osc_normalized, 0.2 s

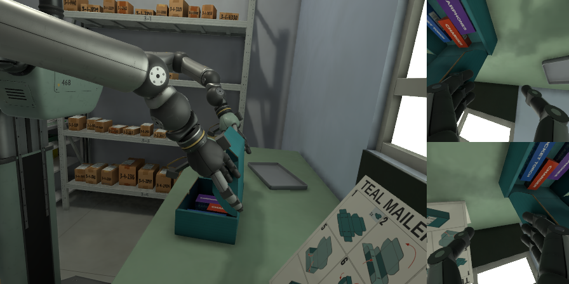R 651 -180 977, 54 36 -77, -33 92 20, 85, tips 0 -53 145, 23 51 146, 0 50 147, -23 50 147. L 648 186 980, 54 -36 -76, 33 92 -20, 85, tips 0 52 145, 23 -51 146, 0 -50 147, -23 -50 147. Base. Camera 695 -742 1218, -16 96 -23, 98 18 7

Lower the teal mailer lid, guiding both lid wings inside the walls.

[0.054, 0.009, 0.020, 0.000, 0.000, 0.000, -0.36, 0.000, 0.000, 0.000, 0.000, 0.000, 0.000, 0.000, 0.000, 0.000, 0.000, 0.000, 0.000, 0.054, -0.008, 0.019, 0.000, 0.000, 0.000, -0.35, 0.000, 0.000, 0.000, 0.000, 0.000, 0.000, 0.000, 0.000, 0.000, 0.000, 0.000, 0.000, 0.000, 0.000, 0.000]
